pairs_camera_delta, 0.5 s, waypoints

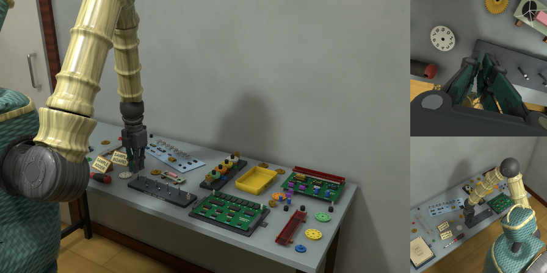R -254 110 1431, 0 92 39, 83 22 -51, 7. Base. Camera 715, 0 -93 -38

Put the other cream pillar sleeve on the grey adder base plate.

position x=+1 y=+11 z=+4 grip=-6 | base forward=+0 left=+0 turn_left=+0.0
